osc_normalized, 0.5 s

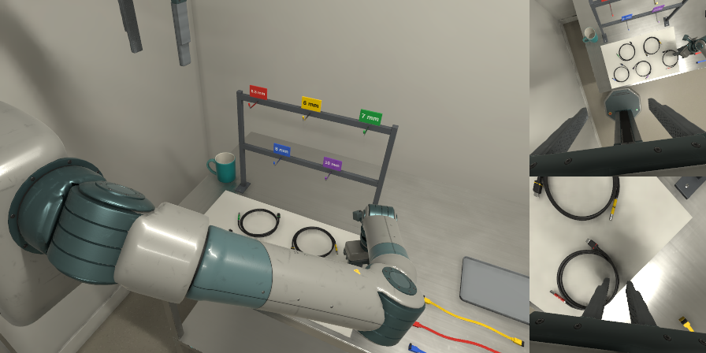R 598 -484 17, 0 0 -100, 64 -77 0, 35. L 443 10 640, 0 0 -100, 0 -100 0, 128. Camera -92 -582 917, 67 41 -62, 53 -85 0

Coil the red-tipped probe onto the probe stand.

[0.000, 0.002, -0.030, 0.000, 0.000, 0.000, 0.45, 0.000, 0.000, 0.000, 0.000, 0.000, 0.000, -1.00]
